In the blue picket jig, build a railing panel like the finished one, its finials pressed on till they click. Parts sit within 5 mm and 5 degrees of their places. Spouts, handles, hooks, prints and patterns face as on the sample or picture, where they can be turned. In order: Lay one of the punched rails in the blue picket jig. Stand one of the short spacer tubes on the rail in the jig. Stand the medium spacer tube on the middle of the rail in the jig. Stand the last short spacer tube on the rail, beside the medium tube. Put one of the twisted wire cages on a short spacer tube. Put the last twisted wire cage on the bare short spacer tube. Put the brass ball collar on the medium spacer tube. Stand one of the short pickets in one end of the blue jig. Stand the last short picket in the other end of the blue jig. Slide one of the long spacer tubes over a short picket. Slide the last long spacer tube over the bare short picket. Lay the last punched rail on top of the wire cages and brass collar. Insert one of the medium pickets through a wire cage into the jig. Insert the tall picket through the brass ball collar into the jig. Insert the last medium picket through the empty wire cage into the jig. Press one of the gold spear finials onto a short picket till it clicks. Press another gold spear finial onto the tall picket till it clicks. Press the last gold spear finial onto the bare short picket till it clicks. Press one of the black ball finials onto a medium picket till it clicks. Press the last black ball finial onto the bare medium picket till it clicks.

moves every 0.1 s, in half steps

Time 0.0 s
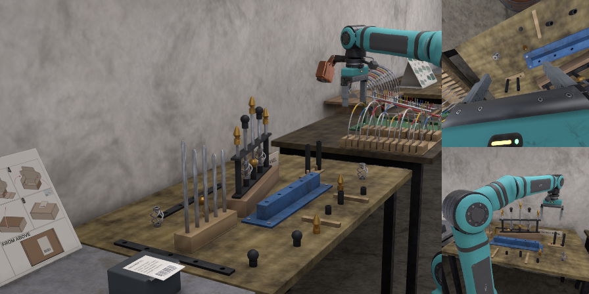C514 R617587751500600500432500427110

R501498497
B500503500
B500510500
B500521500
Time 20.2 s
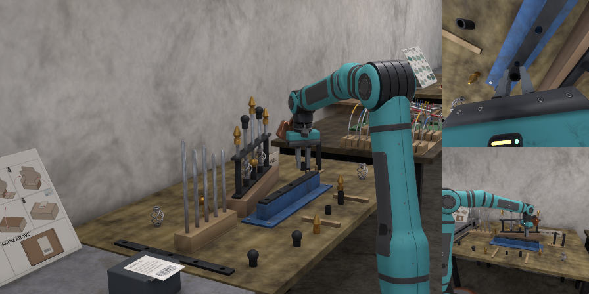C514 R569639730500600500402500482020

R494534496
R501518497
hold
hold
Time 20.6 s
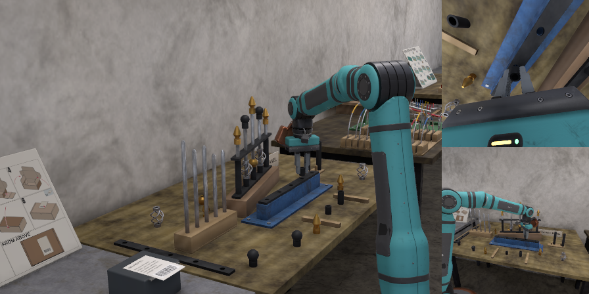C514 R568644730500600500402500480020

hold
R499508496
R497516497
R497518497499500498500
R499510496499500498515
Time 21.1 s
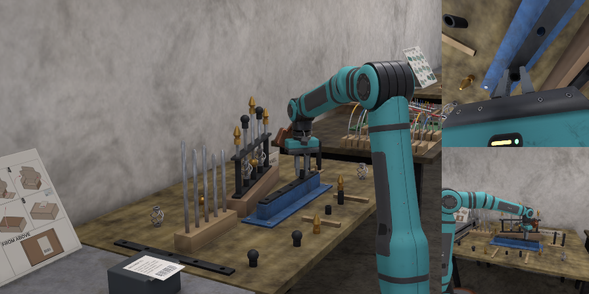C514 R567646730500600500402500480020

hold
R501498497
hold
hold
hold
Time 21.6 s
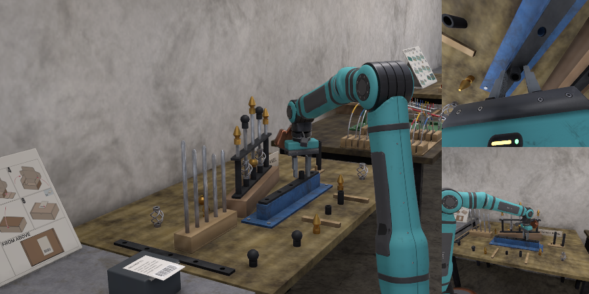C514 R567647730501600499402500480035

hold
R501476497
R502454495
R512424487501506502500
R527414476501512502508
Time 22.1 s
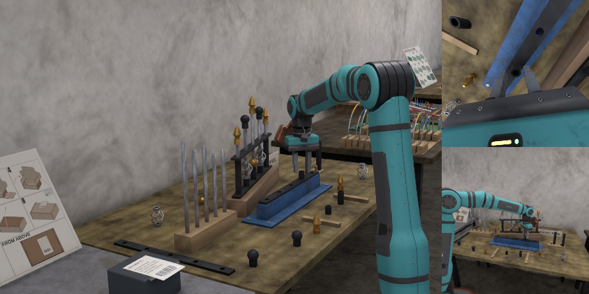C514 R568641729500600499402500480035

R554432457500518500500
R577462439500518500500
R593492425500518500500
R599504420502518499500
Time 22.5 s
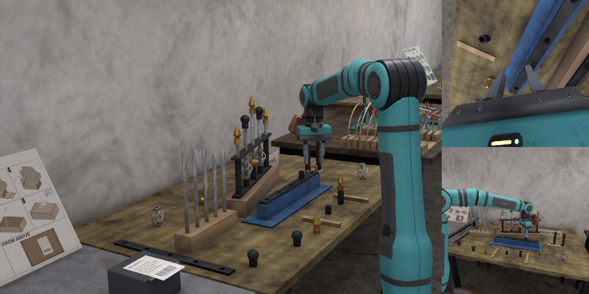C514 R579633721500600500400500490043

R600518422502518499500
R593532426501518497500
R572554443499518498500
R545568463499516498500
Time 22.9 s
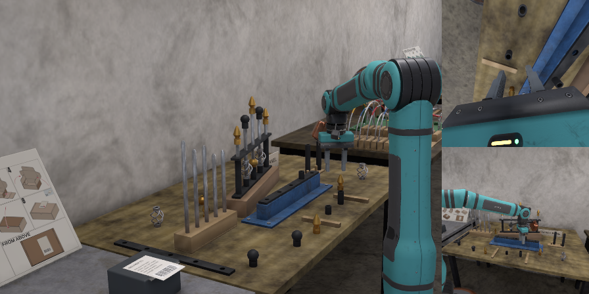C514 R595638709500600500400500501043

R522566480
R509550490
R502528495
R500514496
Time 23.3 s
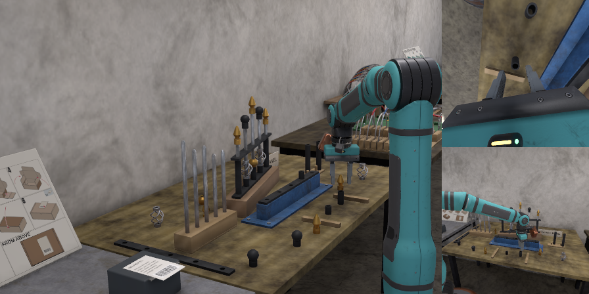C514 R597648707500600500400500505043

R499504498
hold
hold
R499512496
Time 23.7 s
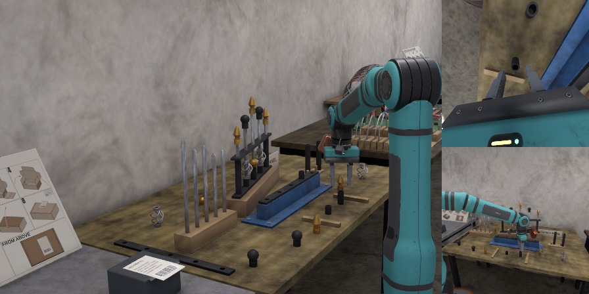C514 R597649707500600500400500505043

R499530496
R498546494
R500552496
R500544496
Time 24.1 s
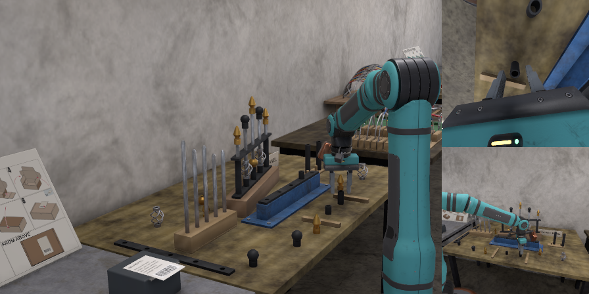C514 R597656706500600500400500505043

R501532497
R499518498
hold
R499502498
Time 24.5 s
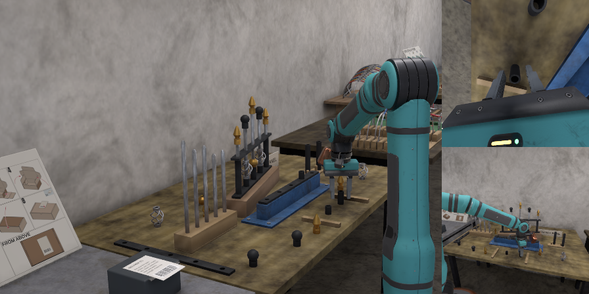C514 R597660706500600500400500505043

hold
R501498497500500500460
R501496497500500500460
R501496497500500500460
R499496498501500502478
